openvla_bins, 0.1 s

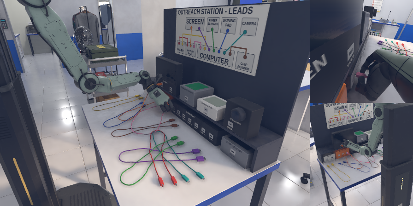R 95 45 1184, 45 73 52, 39 36 -85, 0, tips 22 43 128, 26 70 131, 8 54 76, -13 52 67. Camera 566, -1 -91 -42

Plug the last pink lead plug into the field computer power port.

128 129 128 128 128 128 1 128 128 128 128 128 128 128 128 128 128 128 128
